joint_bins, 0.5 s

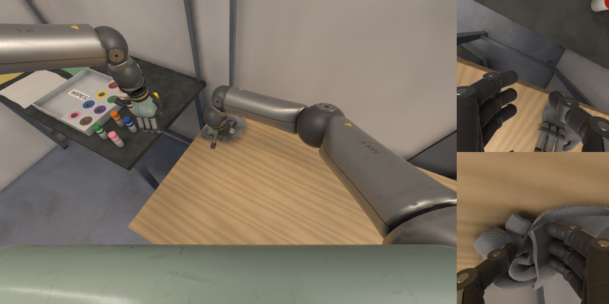R joints 69 1 -90 58 -63 -40 60, 661 31 841, 44 -6 -89, 19 98 3, 35, tips 0 -27 145, 23 25 147, 0 25 147, -23 25 146. L joints 108 40 -123 94 -63 7 -44, 594 269 976, 12 -2 -99, 99 -11 12, 37, tips 0 28 145, 23 -26 147, 0 -27 147, -23 -26 147. Torso joints 795. Base. Head 0 57. Camera 126 2 1508, 54 0 -84, 0 -100 0

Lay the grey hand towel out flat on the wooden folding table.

128 132 127 133 128 128 129 23 128 141 125 128 120 126 128 124 127 128 124 126 128 128 128 128 128 128 128 74 128 128 128 128 128 128 128 128 128 128 128 128 129 128 128 128 128 128
